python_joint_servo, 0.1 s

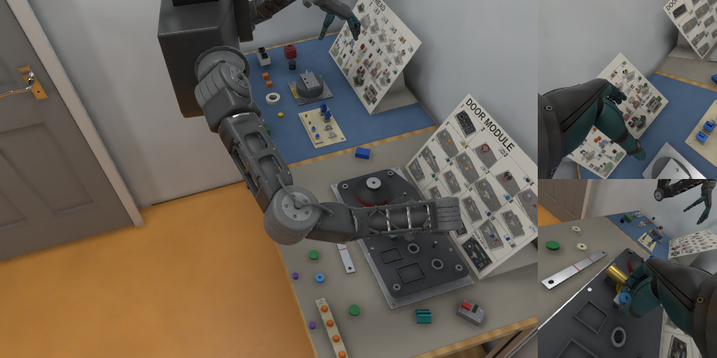R joints 40 67 -55 79 112 -85 -106, 441 -426 86, -1 0 -100, -31 95 0, 17, tips 15 31 124, 24 62 125, 7 62 125, -10 41 64. L joints 6 42 -2 142 41 -95 25, 417 252 254, 0 -1 -100, -98 20 0, 96, tips 15 12 123, 21 -106 124, 4 -106 125, -13 -107 122. Torso joints 466. Base. Camera 109 -1035 1097, 1 64 -77, 99 -10 -8
right.servo_j([0.706, 1.175, -0.954, 1.379, 1.949, -1.482, -1.856])
right.gripper.move(0.017)
right.move_thumb(0.015, 0.031, 0.124)
right.move_index(0.024, 0.062, 0.125)
right.move_middle(0.007, 0.062, 0.125)
right.move_ring(-0.010, 0.041, 0.064)
left.servo_j([0.096, 0.739, -0.028, 2.471, 0.710, -1.666, 0.439])
left.gripper.move(0.096)
left.move_thumb(0.015, 0.012, 0.123)
left.move_index(0.021, -0.106, 0.124)
left.move_middle(0.004, -0.106, 0.125)
left.move_ring(-0.013, -0.107, 0.122)
torso.move(0.466)
base.move(0.000, 0.000, 0.000)

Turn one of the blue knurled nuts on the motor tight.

right.servo_j([0.539, 1.351, -0.902, 1.559, 2.077, -1.071, -1.499])
right.gripper.move(0.001)
right.move_thumb(0.017, 0.046, 0.119)
right.move_index(0.022, 0.055, 0.123)
right.move_middle(0.006, 0.053, 0.122)
right.move_ring(-0.010, 0.041, 0.061)
left.servo_j([0.097, 0.739, -0.030, 2.472, 0.709, -1.667, 0.439])
